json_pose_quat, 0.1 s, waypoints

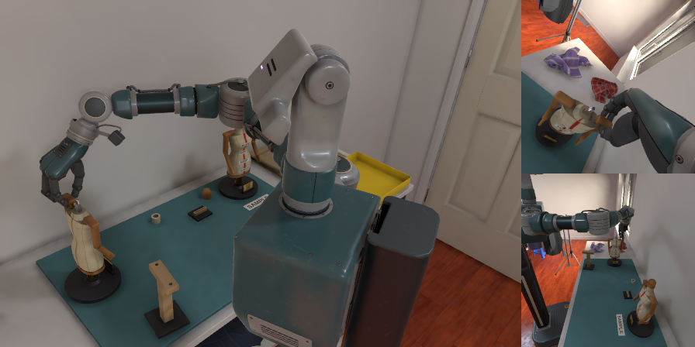R 637 -62 264, 9 -3 -100, 26 96 -1, 15, tips 15 30 124, 24 61 126, 6 61 125, -10 43 56, -22 42 51. Base. Camera -102 528 891, 34 -77 -54, -90 -43 5
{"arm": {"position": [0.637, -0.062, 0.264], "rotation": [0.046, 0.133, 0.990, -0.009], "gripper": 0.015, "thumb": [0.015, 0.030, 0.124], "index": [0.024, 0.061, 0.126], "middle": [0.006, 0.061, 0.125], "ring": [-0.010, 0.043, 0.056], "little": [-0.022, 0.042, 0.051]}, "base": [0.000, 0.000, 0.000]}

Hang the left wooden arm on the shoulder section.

{"arm": {"position": [0.638, -0.061, 0.264], "rotation": [0.053, 0.125, 0.991, -0.008], "gripper": 0.001, "thumb": [0.016, 0.044, 0.120], "index": [0.023, 0.055, 0.124], "middle": [0.006, 0.054, 0.123], "ring": [-0.010, 0.043, 0.055]}, "base": [-0.001, 0.000, 0.000]}
